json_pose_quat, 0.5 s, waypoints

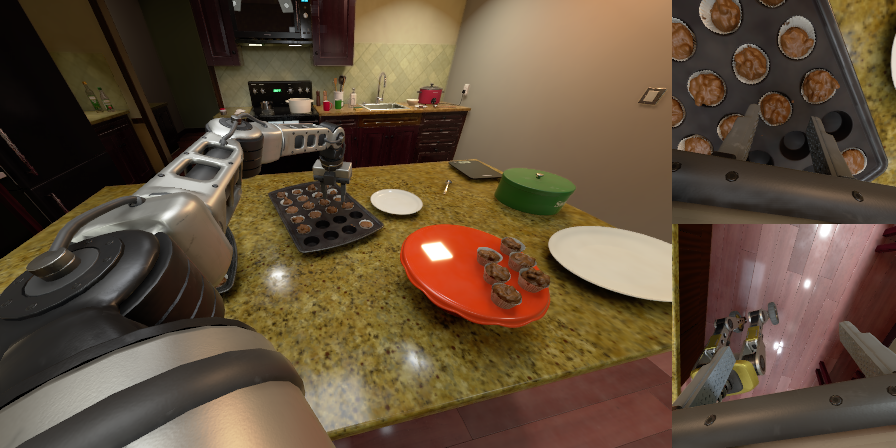R 299 -355 397, 0 0 -100, 0 -100 0, 110. L 525 574 80, 16 12 -98, 58 -81 0, 50. Base. Head 49 35. Camera 97 67 439, 53 62 -58, 76 -65 0
{"right": {"position": [0.299, -0.355, 0.397], "rotation": [0.000, -1.000, 0.000, 0.000], "gripper": 0.110}, "left": {"position": [0.525, 0.574, 0.080], "rotation": [0.032, -0.947, -0.305, -0.095], "gripper": 0.050}, "base": [0.000, 0.000, 0.000], "head": [0.861, 0.619]}

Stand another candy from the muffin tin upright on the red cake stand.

{"right": {"position": [0.299, -0.356, 0.396]}, "left": {"position": [0.525, 0.586, 0.067], "rotation": [0.032, -0.947, -0.305, -0.096]}, "base": [-0.001, 0.000, 0.000]}
